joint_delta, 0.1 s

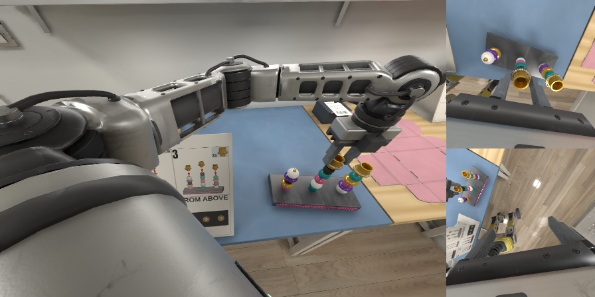R joints -9 138 38 86 -41 110 -155, 346 -312 523, 0 0 -100, 0 -100 0, 110. L joints 81 12 -77 77 -101 99 108, 489 22 187, 0 0 -100, 71 -71 0, 40. Torso joints 462. Base. Head 44 48. Camera 97 55 514, 48 47 -74, 70 -72 0

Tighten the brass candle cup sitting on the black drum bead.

L493498510501489507707500 B500500500 E500500
